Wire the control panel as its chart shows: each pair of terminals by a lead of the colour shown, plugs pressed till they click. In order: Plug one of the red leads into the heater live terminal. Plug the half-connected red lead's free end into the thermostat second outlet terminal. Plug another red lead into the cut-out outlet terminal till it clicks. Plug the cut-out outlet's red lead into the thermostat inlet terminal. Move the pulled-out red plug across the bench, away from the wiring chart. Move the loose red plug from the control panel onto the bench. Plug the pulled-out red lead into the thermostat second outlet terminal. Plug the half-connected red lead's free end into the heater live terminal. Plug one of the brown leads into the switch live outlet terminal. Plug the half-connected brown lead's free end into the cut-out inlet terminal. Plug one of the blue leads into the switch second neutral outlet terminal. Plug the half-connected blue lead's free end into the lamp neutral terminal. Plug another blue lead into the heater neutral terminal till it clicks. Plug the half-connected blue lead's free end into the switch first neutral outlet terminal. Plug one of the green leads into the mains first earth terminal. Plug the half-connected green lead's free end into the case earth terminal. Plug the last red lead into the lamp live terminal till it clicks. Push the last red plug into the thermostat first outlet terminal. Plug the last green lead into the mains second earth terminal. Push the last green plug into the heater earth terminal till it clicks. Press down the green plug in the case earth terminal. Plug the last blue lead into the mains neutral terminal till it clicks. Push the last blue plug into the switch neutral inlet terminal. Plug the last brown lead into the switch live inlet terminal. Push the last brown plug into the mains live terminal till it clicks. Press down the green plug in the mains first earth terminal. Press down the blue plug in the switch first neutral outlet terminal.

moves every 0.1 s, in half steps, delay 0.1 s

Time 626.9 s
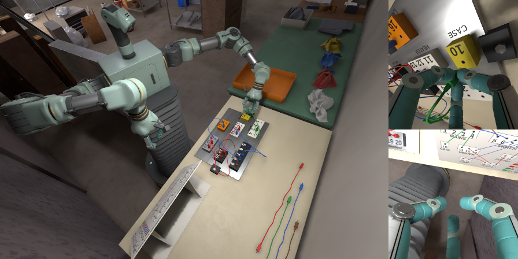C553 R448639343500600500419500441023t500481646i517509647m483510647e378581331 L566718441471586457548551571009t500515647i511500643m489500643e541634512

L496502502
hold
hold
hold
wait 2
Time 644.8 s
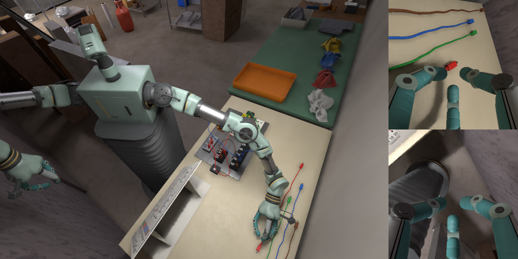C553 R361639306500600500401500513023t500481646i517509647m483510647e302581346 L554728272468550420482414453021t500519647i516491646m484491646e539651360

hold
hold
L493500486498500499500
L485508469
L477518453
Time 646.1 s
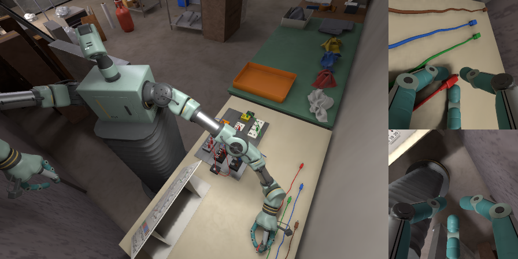C553 R361639307500600500401500513023t500481646i517509647m483510647e302581346 L550734262468550419482413454020t500519647i516493646m484493646e530662350

Li501496501
Lt500496500i485506493m515506493
Li484507491m516507491
Lt500497500i487506493m513506493
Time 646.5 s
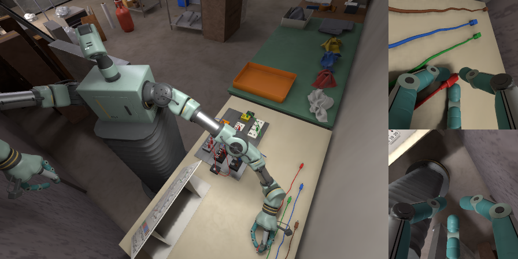C553 R361639306500600500401500513023t500481646i517509647m483510647e302581346 L550735262468550420482413453011t500516647i512497644m488497644e530662350

Li489501495m511502495
Li489499496m511500496
hold
L497496503
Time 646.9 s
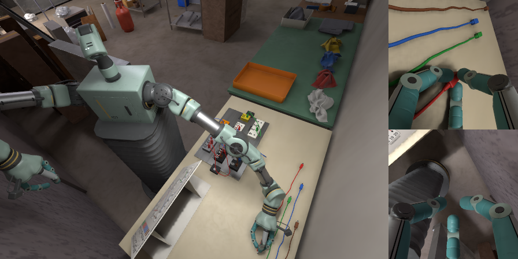C553 R361639306500600500401500513023t500481646i517509647m483510647e302581346 L550735262468550420482413453010t500515647i511498643m488498644e530662350

hold
hold
hold
Li487504495m512502497
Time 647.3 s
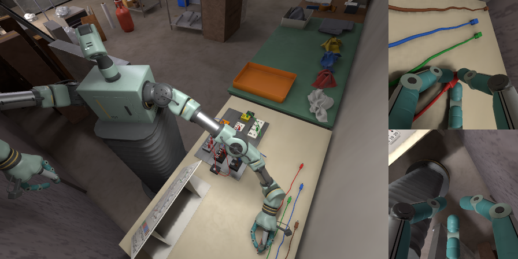C553 R361639307500600500401500513023t500481646i517509647m483510647e302581346 L550735262468550419482413453010t500515647i511498643m487498644e530663350

Li484506490m517505490
hold
Li485503490m518504489
Li485501492m517501491
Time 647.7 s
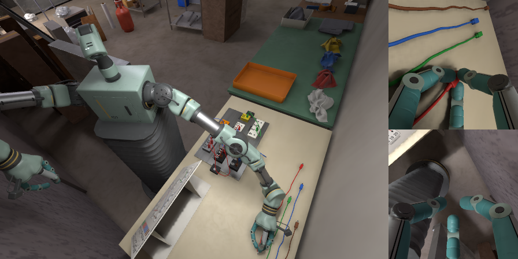C553 R361639306500600500401500513023t500481646i517509647m483510647e302581346 L550736262468550420482413453009t500515647i510501642m487501644e530663350

hold
Lm517501491
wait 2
L497482503
L497468503
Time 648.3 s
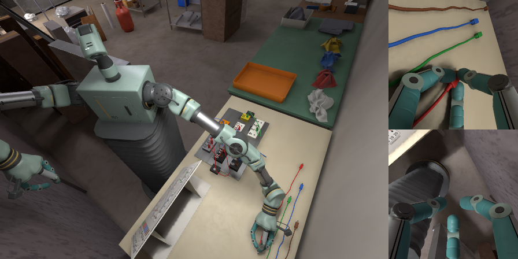C553 R361639306500600500401500513023t500481646i517509647m483510647e302581346 L550735262468550419482413453009t500515647i510501642m487500644e530663350

L493446497
L486428492
L477406479
L468392468e531414514
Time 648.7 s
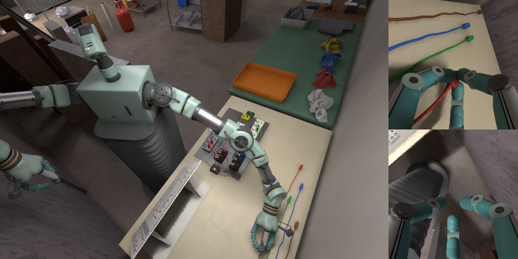C553 R361639306500600500401500513023t500481646i517509647m483510647e302581346 L549728261468550419482413453009t500515647i510501642m487500644e534656353

L459382460e525416509
L455376454
L454374451
L454376451
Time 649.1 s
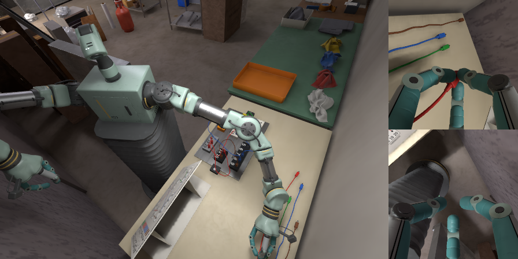C553 R361639306500600500401500513023t500481646i517509647m483510647e302581346 L542708253468550420482413453009t500515647i510501642m487500644e540639356

L456380452
L459388455
L464400462
L468416468
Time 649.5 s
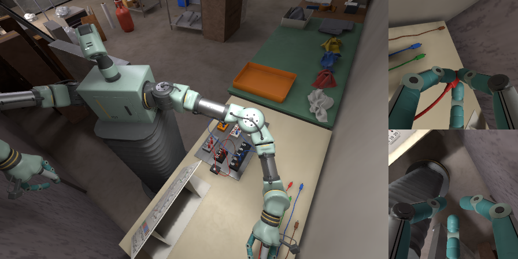C553 R361639306500600500401500513023t500481646i517509647m483510647e302581346 L537693246468550420482413453009t500515647i510501642m487500644e541633356

L476434476
L481450483
L489468491
L493480497
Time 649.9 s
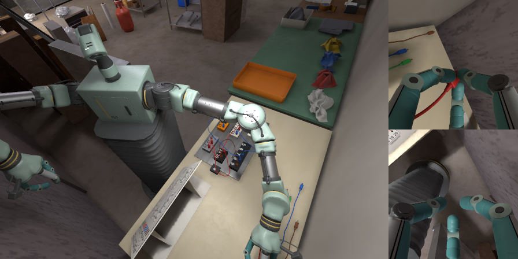C553 R361639306500600500401500513023t500481646i517509647m483510647e302581346 L533683242468550420482413453009t500515647i510501642m487500644e540627355

hold
hold
hold
hold
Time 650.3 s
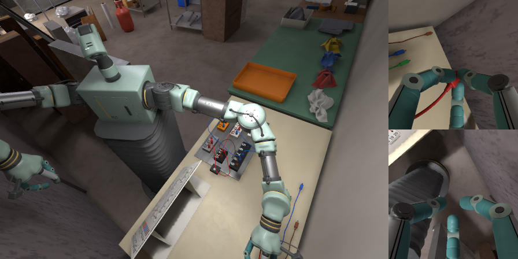C553 R361639306500600500401500513023t500481646i517509647m483510647e302581346 L533682242468550420482413453009t500515647i510501642m487500644e540626354

hold
hold
hold
hold
B498498506
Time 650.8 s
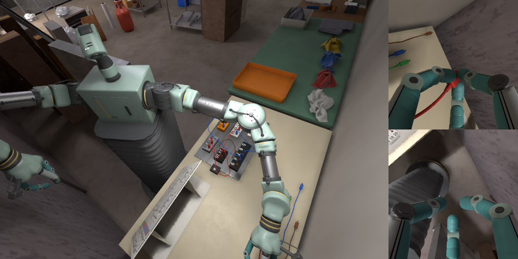C553 R361639306500600500401500513023t500481646i517509647m483510647e302581346 L533682241468550420482413453009t500515647i510501642m487500644e540626354

B495495517
B492492530
B489489541
B486485551
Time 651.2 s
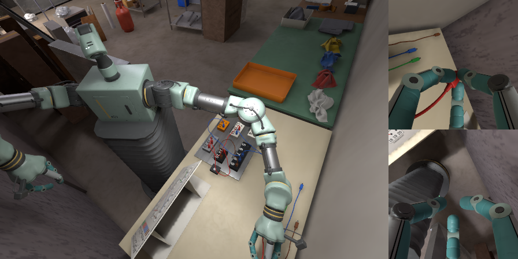C553 R365639306500600500400500507023t500481646i517509647m483510647e303581344 L540682251473550418485414452009t500515647i510501642m487500644e541626362

B484482561
B482480570
B480478576
B479476580
